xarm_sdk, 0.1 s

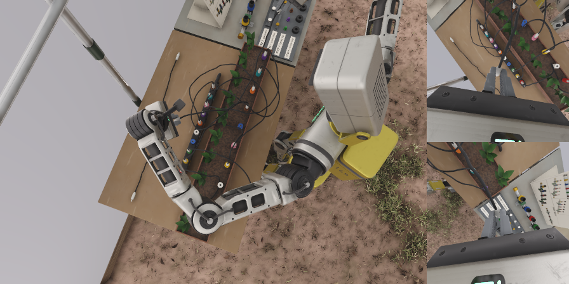R 440 -253 359, 15 4 -99, 99 -2 15, 10. L 462 305 361, 1 -41 -91, -85 47 -23, 11. Base. Camera 220 407 1135, 13 -16 -98, -78 -63 0
right.set_servo_cartesian([439.6, -252.8, 359.4, 171.1, -2.4, 89.5])
right.set_gripper_position(79)
left.set_servo_cartesian([461.5, 304.6, 361.4, -166.0, -20.2, -124.0])
left.set_gripper_position(82)
base.move(0.0, 0.0, 0.0)

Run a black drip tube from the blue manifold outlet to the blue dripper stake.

right.set_servo_cartesian([432.0, -236.0, 356.4, 170.6, -4.2, 90.0])
right.set_gripper_position(3)
left.set_servo_cartesian([458.2, 301.7, 348.3, -167.3, -22.5, -124.5])
left.set_gripper_position(0)
base.move(0.1, 0.1, 0.0)
